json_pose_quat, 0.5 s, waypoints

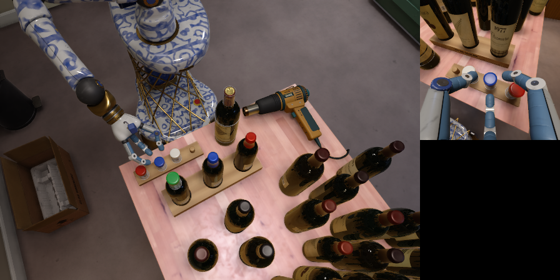R 508 -199 99, 70 32 -64, 6 -92 -39, 51, tips 0 -34 147, 29 17 147, -29 17 146. Base. Camera 864 -159 921, -36 16 -92, 43 90 -1
{"arm": {"position": [0.508, -0.199, 0.099], "rotation": [0.197, -0.904, 0.047, -0.375], "gripper": 0.051, "thumb": [0.000, -0.034, 0.147], "index": [0.029, 0.017, 0.147], "middle": [-0.029, 0.017, 0.146]}, "base": [0.000, 0.000, 0.000]}

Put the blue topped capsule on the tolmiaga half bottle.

{"arm": {"position": [0.517, -0.194, 0.051], "rotation": [0.199, -0.905, 0.043, -0.373], "thumb": [0.000, -0.034, 0.146]}}
